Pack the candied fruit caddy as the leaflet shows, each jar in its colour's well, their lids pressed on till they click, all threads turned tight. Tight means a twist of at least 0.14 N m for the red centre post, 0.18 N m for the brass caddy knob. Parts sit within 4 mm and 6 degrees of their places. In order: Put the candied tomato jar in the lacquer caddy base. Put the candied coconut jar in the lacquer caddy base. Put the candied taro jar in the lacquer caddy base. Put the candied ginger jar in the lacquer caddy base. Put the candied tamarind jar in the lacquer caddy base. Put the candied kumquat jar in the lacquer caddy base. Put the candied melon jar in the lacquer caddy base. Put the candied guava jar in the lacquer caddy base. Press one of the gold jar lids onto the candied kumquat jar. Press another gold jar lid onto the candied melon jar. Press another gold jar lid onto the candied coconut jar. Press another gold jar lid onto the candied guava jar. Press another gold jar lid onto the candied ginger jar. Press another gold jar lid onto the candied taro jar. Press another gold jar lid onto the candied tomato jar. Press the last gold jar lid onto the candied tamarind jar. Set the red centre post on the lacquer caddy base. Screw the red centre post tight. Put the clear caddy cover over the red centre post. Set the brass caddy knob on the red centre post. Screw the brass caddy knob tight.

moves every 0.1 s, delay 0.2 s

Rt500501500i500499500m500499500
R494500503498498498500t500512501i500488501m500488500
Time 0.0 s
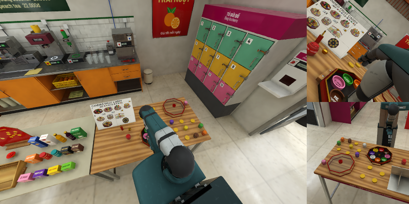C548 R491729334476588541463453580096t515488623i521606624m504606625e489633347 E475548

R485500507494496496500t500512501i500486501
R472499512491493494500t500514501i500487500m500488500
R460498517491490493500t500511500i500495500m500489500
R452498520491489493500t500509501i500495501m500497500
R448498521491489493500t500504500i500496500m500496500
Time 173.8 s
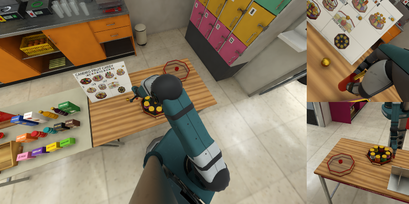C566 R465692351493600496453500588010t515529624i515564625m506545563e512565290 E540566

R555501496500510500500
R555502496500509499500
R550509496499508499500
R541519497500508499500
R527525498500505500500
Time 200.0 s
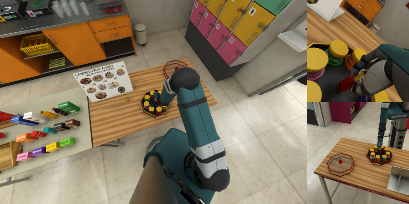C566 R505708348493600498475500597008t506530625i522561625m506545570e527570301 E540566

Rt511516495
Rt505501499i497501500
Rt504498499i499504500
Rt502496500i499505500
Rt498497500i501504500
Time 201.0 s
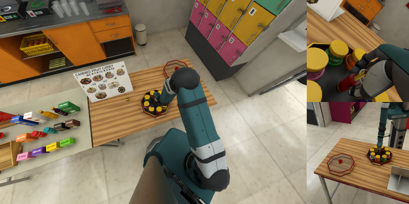C566 R505708347493600498475500597014t505526625i525566626m506545570e527570301 E540566

Rt509513498i494487496
Rt511513498i493487496
R500500500t511507500i494491497
Rt512507499
Rt512508498i494491496
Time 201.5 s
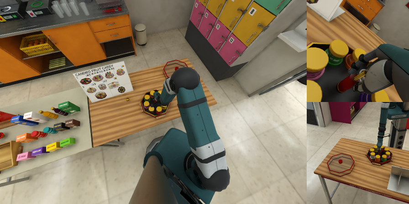C566 R505708347493600498475500597000t502536624i528557625m506545570e527570301 E540566

Rt512509497
Rt513511497i494490495
Rt513512496i495489495
Rt513513496i495488495
Rt511515495
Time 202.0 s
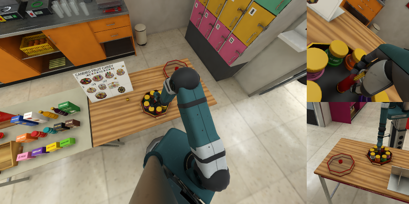C566 R505708348493600498475500597008t507530625i522561625m506545570e527570301 E540566

Rt510516495i499487496
Rt504499499i498503500
Rt503496499i499506500
Rt501496500
Rt495498500i505502500
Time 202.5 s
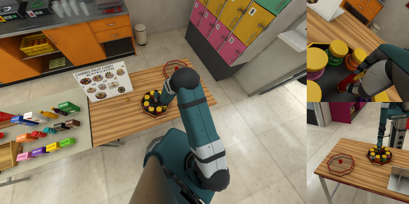C566 R505708347493600498475500597013t516527624i515564625m507545570e527570301 E540566

Rt488502500i511498500
Rt484507500i514494500
Rt488508500i511492500
Rt496509500i503492499
Rt506512499i496489497
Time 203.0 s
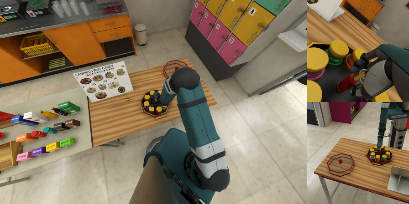C566 R505708347493600498475500597011t502528624i528564625m506545570e527570301 E540566

Rt511514499i493486496
Rt512509499i494490497
Rt512509499
Rt512509498i494491496
Rt512510498i494491496
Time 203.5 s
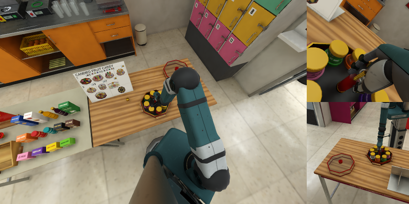C566 R505708348493600498475500597003t502533625i528557625m506545570e527570301 E540566

Rt513511497i494491495
Rt513512496i494490495
Rt513513496i495489496
Rt512515496i496488496
Ri497488496
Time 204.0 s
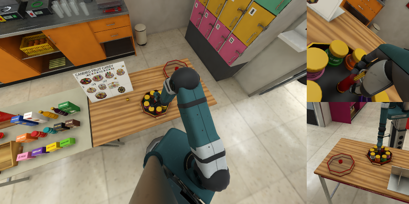C566 R505708347493600498475500597009t508529625i521561625m506545570e527570301 E540566

Rt504500499i497502500
Rt502497499i498504500
Rt501496499i500505500
Rt497498500i503503500
Rt491501500i509500500
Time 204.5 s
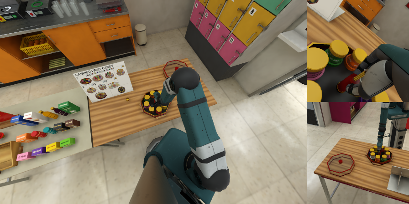C566 R505708347493600498475500597014t515526624i515565625m507545570e527570301 E540566

Rt486505500i513496500
Rt487507500i513493500
Rt494508500i506492499
Rt503511499i498490498
Rt510514499i493487497
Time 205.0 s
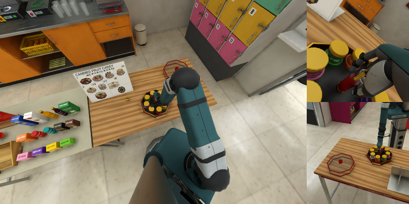C566 R505708347493600498475500597009t500529625i531562626m506545570e527570301 E540566

Rt511513498i493487496
R500500500t512509500i494491497
Rt512508499
hold
Ri496491496
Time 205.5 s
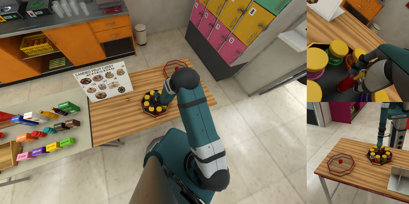C566 R505708348493600498475500597003t502533625i527557625m506545570e527570301 E540566

Rt511511498
Rt511511498i496491496
hold
Ri496490496
hold
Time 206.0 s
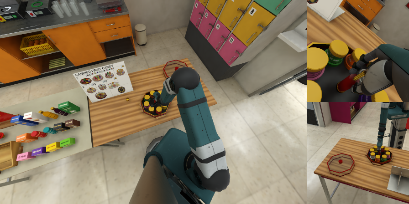C566 R505708347493600498475500597006t505531625i526559625m506545570e527570301 E540566

Rt505510498i498492497
Rt499502499i501500499
Rt496497499i503504500
Rt499496500i501505500
Rt504495500i497505500
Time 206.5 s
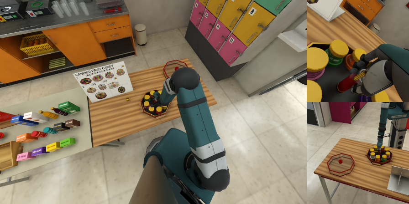C566 R505708347493600498475500597007t504530625i526561625m506545570e527570301 E540566

Rt509495500i492505500
Rt511497500i490503500
Rt499501500i501500500
Rt501500500i498501500m500499502
Rt504500500i497501500m500499504
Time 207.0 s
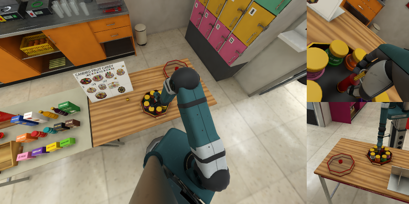C566 R505708347493600498475500597017t512524625i518568625m506545570e527570301 E540566

Ri496502500
Rt503507500i497498500
Rt501506500
Rt500503500i499496500
Rt500500499i500496500
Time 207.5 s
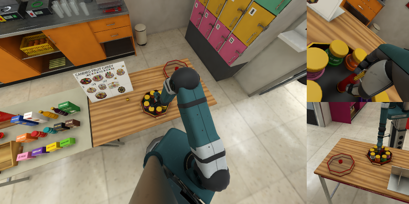C566 R505708347493600498475500597014t515527625i516568625m507544574e527570301 E540566

Ri500496500
Rt500503499i500499500
Rt501509499i501496499m500500499
Rt501514497i501491497m500500497
Rt501516496i501488496
Rm500500497
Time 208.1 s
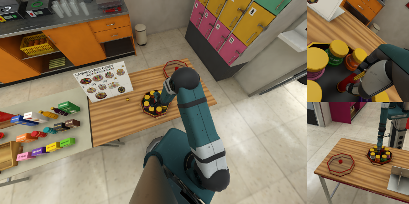C566 R505708347493600498475500597011t515528625i516564625m507544573e527570301 E540566

Ri502488497m500500497
Rm500500497
Rm500500497
hold
Rm500500497
hold
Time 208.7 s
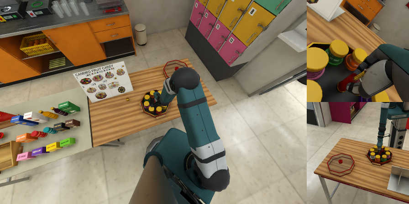C566 R505708347493600498475500597010t515529625i515564625m507544568e527570301 E540566

Rm500500497
hold
hold
Rm500501499
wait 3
Rt501507498i501493498m500500501
Rt500496500i500504500m500500502
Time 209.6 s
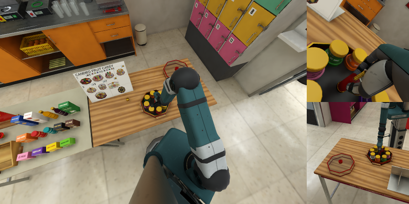C566 R505708347493600498475500597011t515528625i515564625m507545563e527570301 E540566

Rt498496500i501505500m500500503
Rt493498500i507503500m500500503
Rt487502500i512498500
Rt486506500i514494500m500500502
Rt491508500i509492500
Rt499510500i501491499m500500502
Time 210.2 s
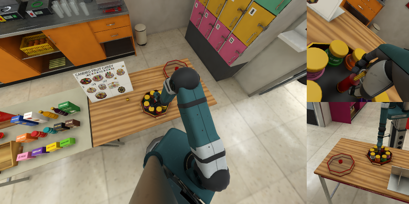C566 R505708348493600498475500597014t505526625i525566625m507545567e527570301 E540566

Rt507513499i494488497
Rt511514498i492486496
Rt512509499i494491497
Rt513508499
Ri495491496
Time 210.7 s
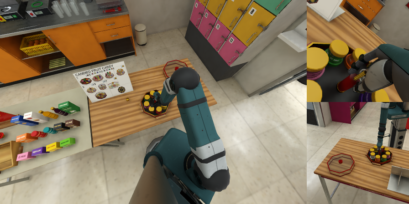C566 R505708347493600498475500597001t501535625i528557625m507545569e527570301 E540566

Rt513510497i494491495
Rt514511496i494490495m500500501
Ri494489495
Rt513514496i495488496
Rt512515496i496488496
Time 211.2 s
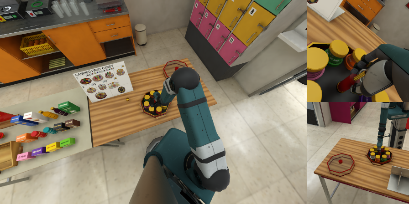C566 R505708347493600498475500597008t507530625i522561625m507545570e527570301 E540566

hold
Rt504500499i498502500
Rt502497499i499505500
Rt501496500i499505500
Rt496498500i503503500
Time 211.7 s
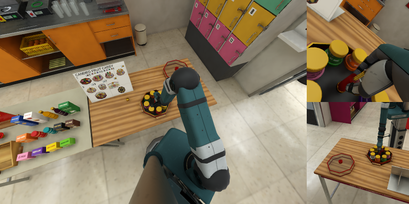C566 R505708347493600498475500597013t515527625i515564626m507545570e527570301 E540566

Rt489501500i510499500
Rt485506500i515495500
Rt486508500i513493500
Rt495509500i505492499
Rt505512499i497489498
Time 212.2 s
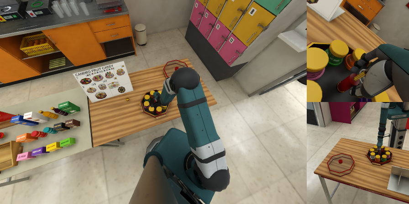C566 R505708347493600498475500597012t503527625i528565626m507545570e527570301 E540566

Rt511514498i493486496
Rt513509499i494490497
Ri494491497
Ri494491496
Rt512510498i494491496
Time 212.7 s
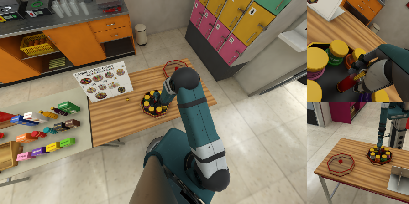C566 R505708347493600498475500597002t502534625i528557625m507545570e527570301 E540566

Rt513511497i494490496
Rt514512496i494490495
Ri494489495
Rt512515495i495488495
Rt511516495i498487496
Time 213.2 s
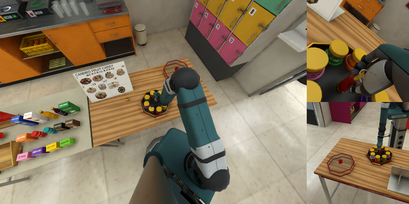C566 R505708347493600498475500597009t508529625i521561625m507545570e527570301 E540566

Rt505501499i498501500
Rt503498499i499504500
Rt502496500i499505500
Rt499497500i501504500
Rt492499500i507501500
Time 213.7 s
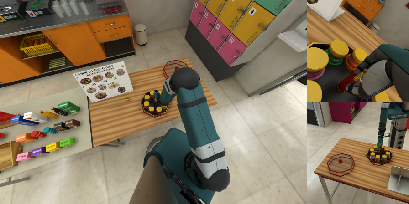C566 R505708347493600498475500597014t516526624i515565625m507545570e527570301 E540566

Rt486504500i513496500
Rt484508500i514493500
Rt491509500i509492500
Rt500511499i500490498
Rt509513499i494487497
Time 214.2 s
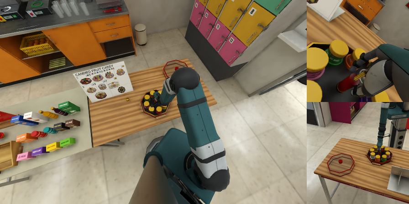C566 R505708347493600498475500597010t500529625i530563626m507545570e527570301 E540566

Rt511513498i492487496
Rt512508499i494491497
Rt513508499
Rt513509498i495491496
Rt513510497i494491495
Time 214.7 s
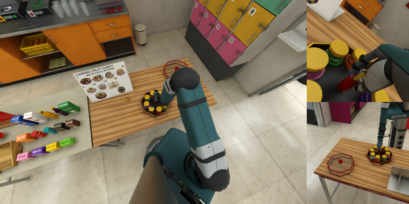C566 R505708347493600498475500597003t502533625i527557626m507545570e527570301 E540566

Rt513511497i493490495
Rt514513496i494489495
Ri495488496
Rt511516495
Rt509516495
